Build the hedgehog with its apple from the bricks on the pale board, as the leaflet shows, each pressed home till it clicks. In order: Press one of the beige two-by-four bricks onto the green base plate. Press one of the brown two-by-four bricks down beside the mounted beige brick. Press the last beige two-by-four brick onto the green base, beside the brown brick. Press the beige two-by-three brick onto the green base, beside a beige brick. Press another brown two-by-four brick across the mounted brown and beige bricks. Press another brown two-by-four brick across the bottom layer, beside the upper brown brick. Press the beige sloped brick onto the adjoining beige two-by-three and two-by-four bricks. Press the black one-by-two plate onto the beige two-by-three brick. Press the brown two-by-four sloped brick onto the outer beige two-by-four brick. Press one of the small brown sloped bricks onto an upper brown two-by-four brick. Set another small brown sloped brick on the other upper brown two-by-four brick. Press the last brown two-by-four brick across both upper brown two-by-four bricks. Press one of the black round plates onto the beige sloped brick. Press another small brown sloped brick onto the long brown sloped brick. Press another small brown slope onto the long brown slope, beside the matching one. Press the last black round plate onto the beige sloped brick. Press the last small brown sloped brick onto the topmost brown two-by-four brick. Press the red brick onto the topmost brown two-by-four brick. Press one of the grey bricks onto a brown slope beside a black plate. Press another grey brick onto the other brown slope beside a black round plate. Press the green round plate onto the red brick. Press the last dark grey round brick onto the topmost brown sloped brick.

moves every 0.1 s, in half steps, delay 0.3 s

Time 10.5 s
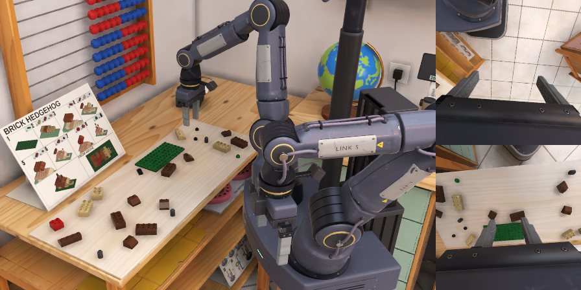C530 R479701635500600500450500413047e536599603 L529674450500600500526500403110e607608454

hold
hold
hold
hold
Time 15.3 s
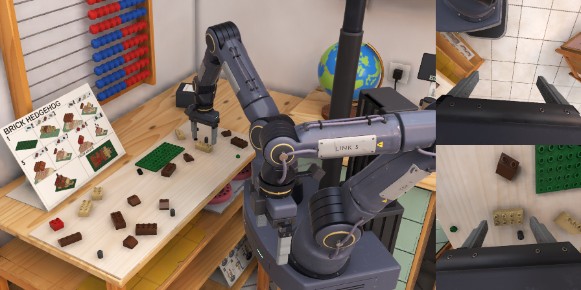C530 R489744679500600500416500555079e505626630 L529674451500600500526500403110e607608454

R501520499
R500510497501500501460
R501502499501500501460
R501500499500500500460
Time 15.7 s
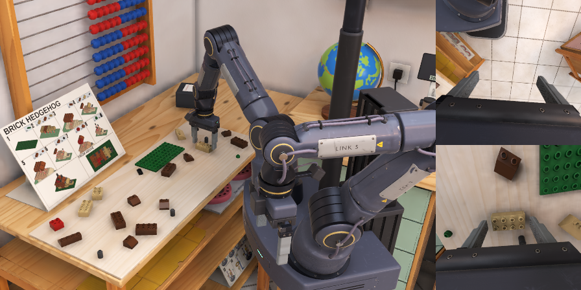C530 R489750679500600500416500555079e503630633 L529674451500600500526500403110e607608454

R500498500500500500460
R500498500500500500460
R501498499500500500490
R501496499500500500490
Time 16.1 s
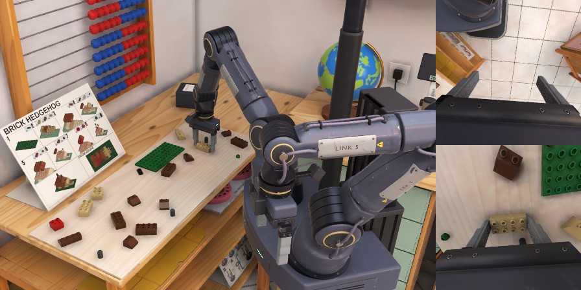C530 R489751679500600500416500555063e503631633 L529674451500600500526500403110e607608454

R501484499500500500490
R499468499
R490456496
R478456491500498500500
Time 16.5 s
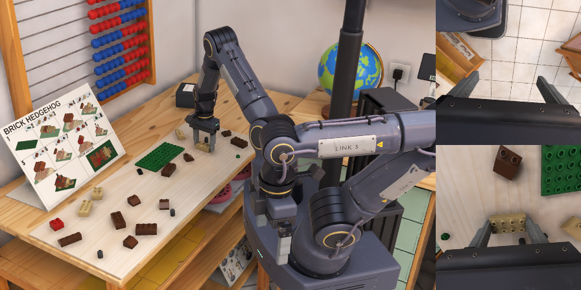C530 R489751679500600500416500555062e503631633 L529674451500600500526500403110e607608454

R454470483
R430488476500496500500
R405498469500494500500
R392500465500494500500
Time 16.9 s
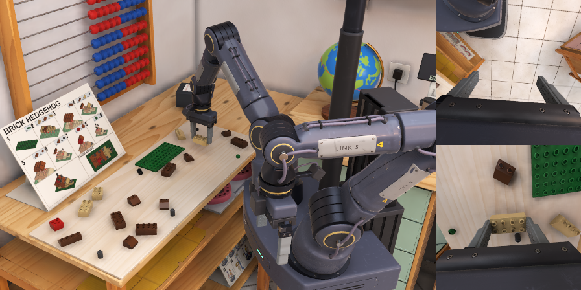C530 R485742678500600500416500554062e504626630 L529674451500600500526500403110e607608454

R395500465500496500500
R407498469501496501500
R428500477500496503500
R455502485
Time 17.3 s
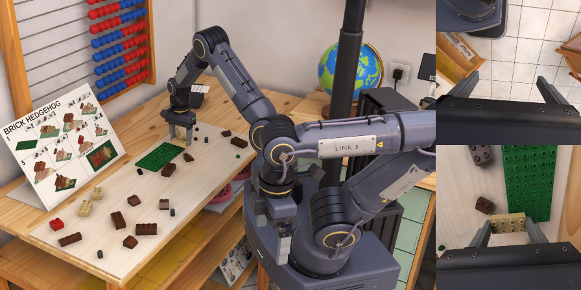C530 R464742671501600500414501551062e496628625 L529674451500600500526500403110e607608454

R479510492
R493516496
R501512499
hold
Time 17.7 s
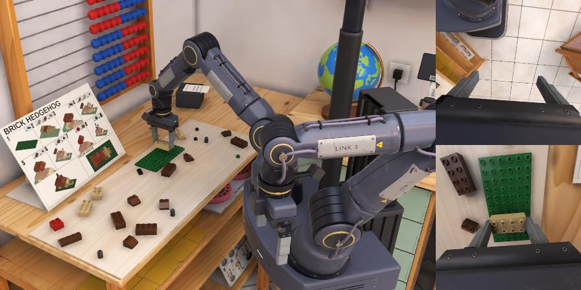C530 R450743667500600500413500549062e489632622 L529674451500600500526500403110e607608454

hold
hold
hold
hold
hold
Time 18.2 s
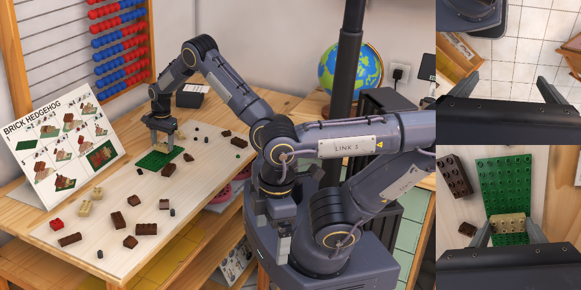C530 R450745667499600500413500549062e487634622 L529674451500600500526500403110e607608454

hold
R503504500501500499500
R500512500
R500514500
R501508499
R501506499
R501506499
R501508499
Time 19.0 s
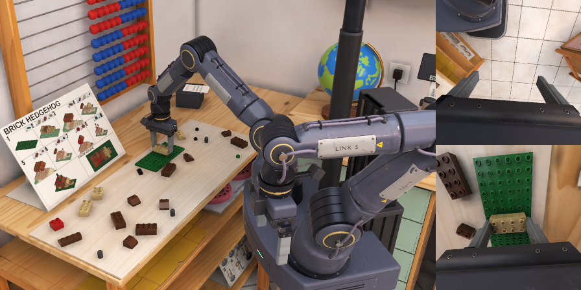C530 R450747667500600500413500549062e486635622 L529674451500600500526500403110e607608454

R501510499
R501516499
R501522499
R501524499
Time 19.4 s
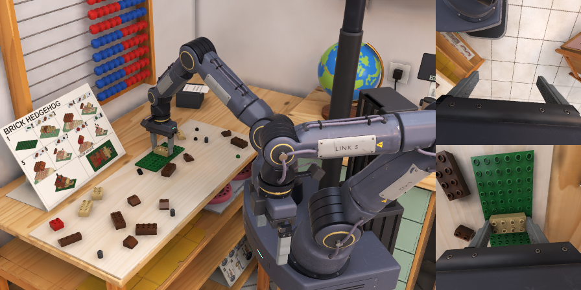C530 R450749667500600500413500549062e486636623 L529674451500600500526500403110e607608454

hold
hold
R501508499
R503500500500500500510
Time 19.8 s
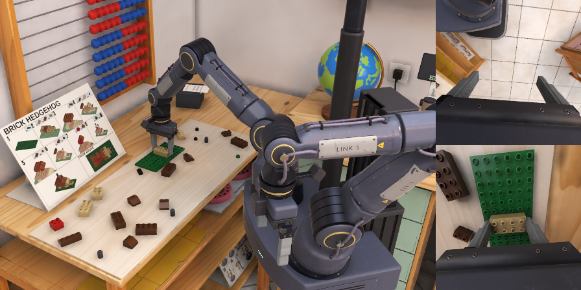C530 R450750667500600500413500549062e485637623 L529674450500600500526500403110e607608454

R503498500
hold
R501496499
R501494499
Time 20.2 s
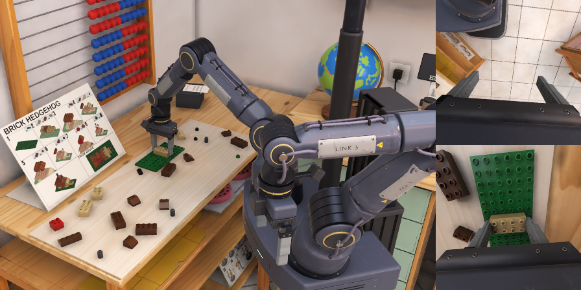C530 R450750667500600500413500550062e486637623 L529674451500600500526500403110e607608454

R501480499
R504464499
R517454503
R534456509500502500507
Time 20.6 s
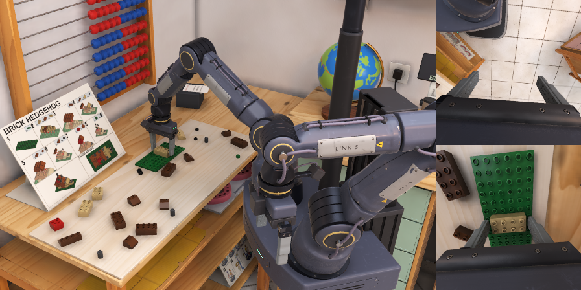C530 R450749667500600500413500550072e486637623 L529674451500600500526500403110e607608454

R562474519500506500500
R588490526499508499500
R609498534499510499500
R622500536500510500500e557478528
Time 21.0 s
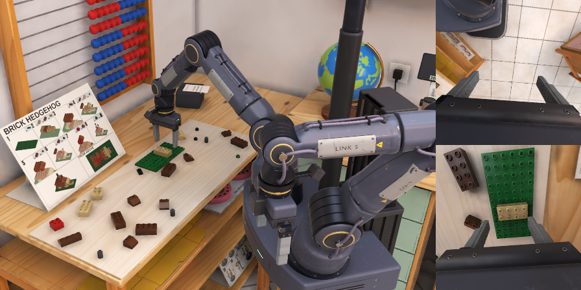C530 R455740668500600501414499550072e490630621 L529674450500600500526500403110e607608454

R626498537500510500500
R629496537500510500500
R626498537500510500500
R626500537500512500500
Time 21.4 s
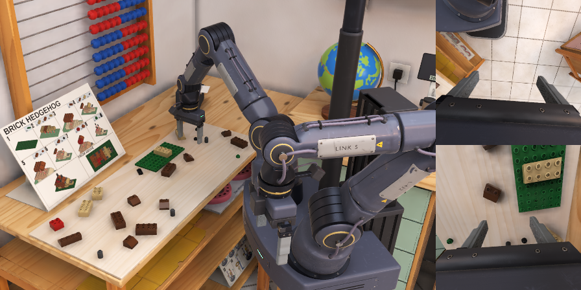C530 R479740676500600500418500557079e500625626 L529674451500600500526500403110e607608454

R618500534500510500500
R611498533500508500500
R584498525500508500500
R560502517
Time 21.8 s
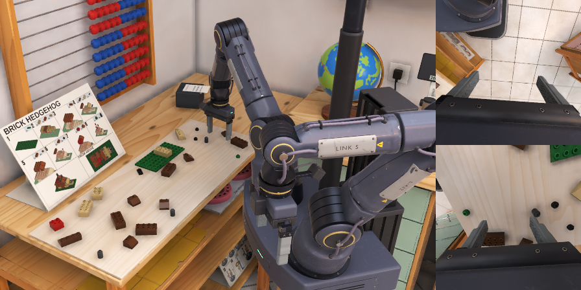C530 R507740684500600500423500563079e511623631 L529674451500600500526500403110e607608454

R530512508
R510518502
R503512500
R501504499500502500500
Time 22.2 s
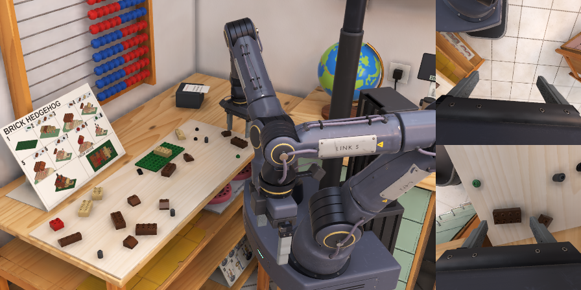C530 R523741689500600500425500566079e518624636 L529674451500600500526500403110e607608454

hold
hold
hold
hold
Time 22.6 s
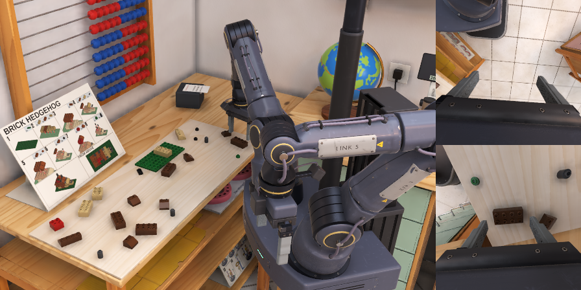C530 R524743689500600500426500567079e518626638 L529674451500600500526500403110e607608454

R499498499
hold
R499498499
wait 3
R501514499
R501528499501498499500
R500532497
